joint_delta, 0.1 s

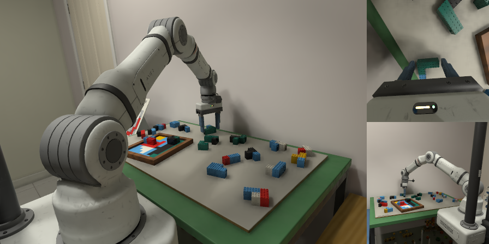R joints -24 56 65 0 59 -49, 688 282 35, -1 0 -100, -96 29 1, 69. Torso joints 553. Base. Camera -61 -403 363, 63 73 -27, 74 -67 -8

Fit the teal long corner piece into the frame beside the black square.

R500500500500500500480 B500500500
